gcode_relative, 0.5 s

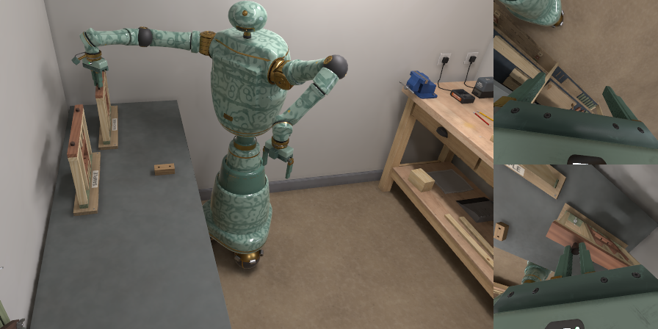R 558 -439 1155, -1 0 -100, 17 -98 0, 14. L 310 422 1007, 0 0 -100, 1 100 0, 110. Base. Camera 1450 1154 2021, -63 -49 -60, -65 75 7

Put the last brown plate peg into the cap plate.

T1 G91 G1 X-0.4 Y0.9 Z-11.5 A0.0 B0.0 C0.0 S0.0
